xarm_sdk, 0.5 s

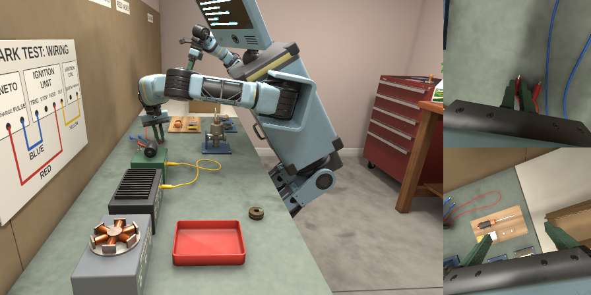R 403 -412 266, 30 -3 -95, -9 -100 0, 110. L 513 -8 16, -20 6 -98, 97 13 -19, 10. Base. Camera 349 1191 436, -8 -93 -35, -100 7 4
right.set_servo_cartesian([403.4, -411.7, 265.7, 179.8, -17.5, -5.2])
right.set_gripper_position(850)
left.set_servo_cartesian([513.3, -7.5, 15.5, -169.0, -4.8, 96.9])
left.set_gripper_position(80)
base.move(0.0, 0.0, 0.0)

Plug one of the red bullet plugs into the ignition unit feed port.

right.set_servo_cartesian([403.5, -411.7, 265.7, 179.8, -17.5, -5.2])
left.set_servo_cartesian([510.4, 5.0, 65.6, -170.0, -4.9, 88.3])
left.set_gripper_position(4)
base.move(-0.2, 0.1, 0.0)
